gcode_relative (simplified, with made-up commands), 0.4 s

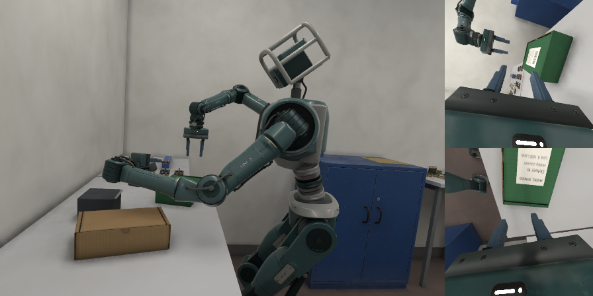R 452 -126 178, 1 0 -100, 93 37 1, 50. L 505 174 154, -23 -96 -13, 0 13 -99, 51. Base. Camera 89 1140 379, 18 -98 -12, -98 -19 8

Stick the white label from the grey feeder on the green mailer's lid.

T1 G91 G1 X-7.8 Y-66.7 Z7.5 A0.0 B-0.2 C6.1 S50.1
